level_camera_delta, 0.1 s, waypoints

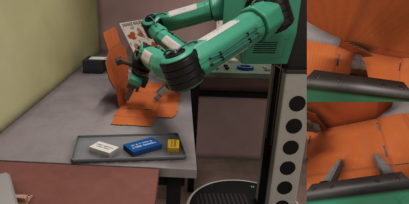R 25 447 1415, -67 74 7, 11 0 99, 80. L -100 428 1320, -39 88 27, 12 -24 96, 0. Base. Camera 465, 0 32 95, 100 -1 0

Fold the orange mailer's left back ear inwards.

R501499501498500498500 L513504482497503488501
